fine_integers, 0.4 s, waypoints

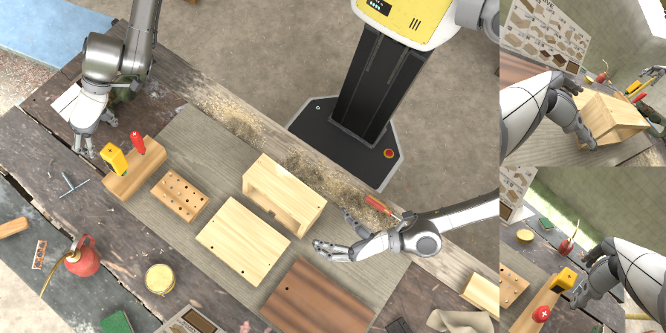R 816 -394 1080, 0 0 -100, 100 8 0, 80, tips 10 1 136, 22 101 138, 6 93 135, -10 43 71. L 604 179 924, -4 -94 -33, -100 4 1, 104, tips 9 10 133, 24 -111 135, 7 -112 136, -12 -112 131. Base. Camera 999 182 2055, -33 -23 -92, -61 79 2
81569,-39397,107994,-21289,-23097,-71,8013,1025,67,13574,2178,10134,13776,574,9266,13455,-1030,4295,7127,60403,17856,92413,14256,-14680,9993,10370,885,951,13297,2449,-11142,13513,684,-11180,13552,-1163,-11223,13105,0,0,0

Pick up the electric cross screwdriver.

81565,-39384,108008,-21289,-23098,-73,10187,904,-597,13357,2567,11097,13565,660,10594,13560,-1028,4296,7118,60398,17853,92416,14250,-14675,10000,10370,895,985,13353,2496,-11187,13498,642,-11214,13546,-1163,-11221,13109,4,1,-1
